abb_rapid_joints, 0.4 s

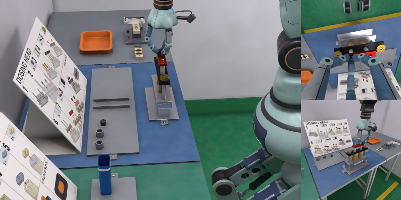R joints 14 1 112 3 57 -69, 373 -93 192, 0 0 -100, 59 81 0, 11, tips 0 -12 145, 11 7 145, -14 8 145. Torso joints 202. Camera 457 1102 811, -3 -82 -56, -100 3 1
MoveAbsJ [14.3,1.0,111.5,3.0,57.2,-69.3], vmax, fine, tool0;
g_MoveTo 10.9;
Set_thumb [0.0,-11.8,145.2];
Set_index [10.6,6.5,145.0];
Set_middle [-13.8,8.3,145.0];
Set_torso [201.8];

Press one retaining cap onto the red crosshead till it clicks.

MoveAbsJ [14.3,0.4,111.0,3.0,58.6,-69.2], vmax, fine, tool0;
g_MoveTo 0.0;
Set_thumb [0.0,5.8,135.3];
Set_index [-12.8,-6.3,129.1];
Set_middle [11.0,-5.7,128.3];
